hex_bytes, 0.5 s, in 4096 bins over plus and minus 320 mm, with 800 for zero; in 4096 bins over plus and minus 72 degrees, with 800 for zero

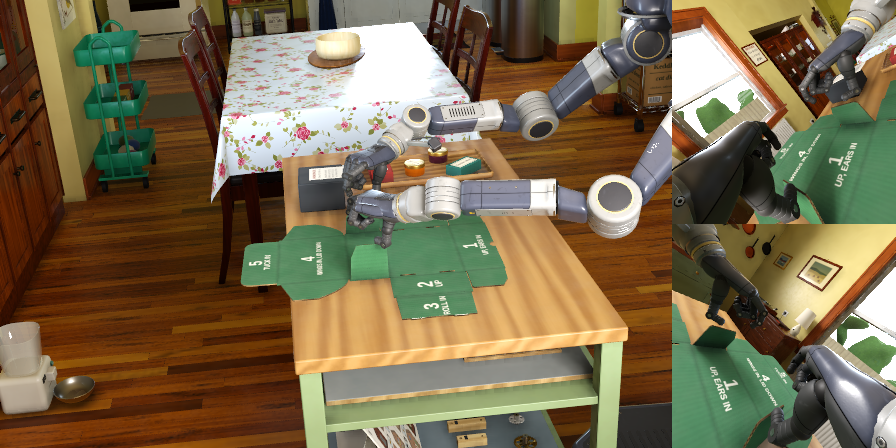R -7 770 1862, -38 86 -34, -63 -51 -59, 35, tips 15 12 110, 15 80 111, 6 44 74, -10 40 66, -21 39 60. L 0 772 1695, -40 86 32, 67 51 -53, 35, tips 15 -12 110, 16 -81 110, 6 -44 74, -10 -40 66, -21 -39 60. Base. Camera 866, -3 40 91, 100 7 0

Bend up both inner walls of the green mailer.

76E5D86BA96786B6FCA5880080080080080080080080080080080080080080080076EA246B869886190CA5D8027F9800800800800800800800800800800800800800800800800
